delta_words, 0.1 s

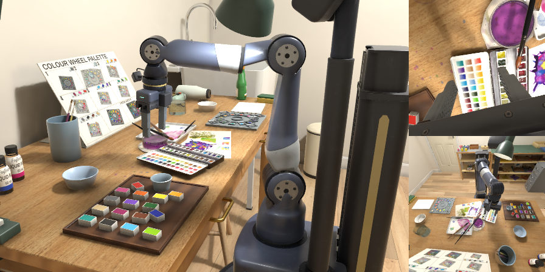R -145 307 983, -7 100 6, 47 -2 88, 66. Base. Camera 402, 0 32 95, 100 1 0

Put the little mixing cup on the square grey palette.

R right 11 down 1 near 51 tipnear 1 ccw 6 tipright 1 B500500500
